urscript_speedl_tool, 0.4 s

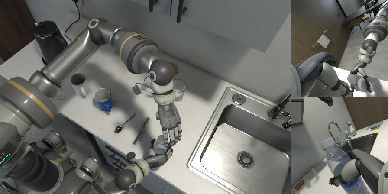R 59 816 315, 18 32 93, 98 -3 -18, 48, tips 13 10 106, 18 78 107, 4 64 106, -10 69 103, -23 71 92. L 56 663 297, -2 100 -3, -28 3 96, 81, tips 13 9 103, 18 -88 105, 3 -88 105, -10 -89 102, -24 -86 86. Camera 951, 0 84 54, 100 0 0

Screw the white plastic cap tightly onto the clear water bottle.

speedl(in_tool([-0.002, 0.004, -0.003, 0.00, 0.00, 0.00]), a=5) # right
rq_move(91) # right
set_thumb([0.000, -0.015, 0.002]) # right
set_index([0.000, 0.007, 0.000]) # right
set_middle([0.000, 0.009, 0.002]) # right
set_ring([0.000, 0.008, 0.000]) # right
set_little([0.000, 0.007, 0.002]) # right
speedl(in_tool([-0.003, 0.031, -0.016, 0.22, 0.44, -0.31]), a=5) # left
rq_move(0) # left
set_thumb([0.000, 0.000, 0.000]) # left
set_index([0.000, 0.000, 0.000]) # left
set_middle([0.000, 0.000, 0.000]) # left
set_ring([0.000, 0.000, 0.000]) # left
set_little([0.003, 0.004, 0.002]) # left
